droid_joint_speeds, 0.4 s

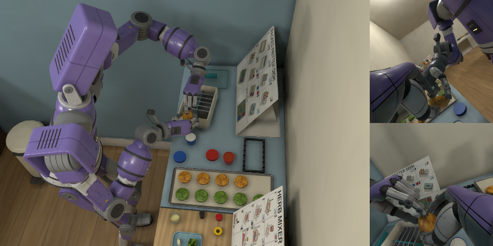R joints 26 9 -54 123 -10 -59 95, 379 156 155, 19 84 -50, 98 -21 1, 42, tips 15 18 125, 23 74 126, 6 75 126, -10 42 57. L joints 88 66 -89 94 152 -70 -98, 382 178 178, -11 -49 -87, 19 85 -50, 15, tips 15 -26 124, 15 -68 125, 6 -43 74, -10 -40 66. Torso joints 504. Base. Camera 512 -770 1395, -9 58 -81, 100 5 -8

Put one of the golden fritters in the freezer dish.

[0.02, -0.01, -0.01, 0.00, 0.00, -0.01, 0.01, 0.72, 0.000, 0.000, 0.000, 0.000, 0.000, 0.000, 0.000, 0.000, 0.000, 0.000, 0.000, 0.000, 0.00, 0.00, 0.00, 0.00, 0.00, 0.00, 0.00, 0.95, 0.000, -0.009, 0.000, 0.003, 0.018, 0.000, 0.000, 0.000, 0.000, 0.000, 0.000, 0.000, 0.000, 0.000, 0.000, 0.000]
